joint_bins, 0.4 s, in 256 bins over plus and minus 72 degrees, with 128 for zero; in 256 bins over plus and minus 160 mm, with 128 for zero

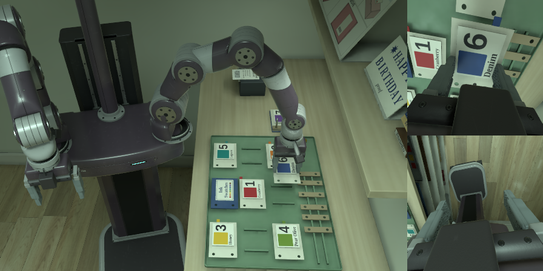R joints -14 -2 4 123 0 55 14, 327 -124 308, 0 0 -100, 0 -100 0, 94. L joints 72 27 29 98 0 27 94, 176 545 94, 0 0 -100, 23 97 0, 65. Torso joints 719. Base. Camera 1040 132 1122, -72 12 -69, 18 98 -3

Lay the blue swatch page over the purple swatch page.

128 128 128 128 128 128 128 255 156 134 124 120 128 134 100 169 128 128 128 128
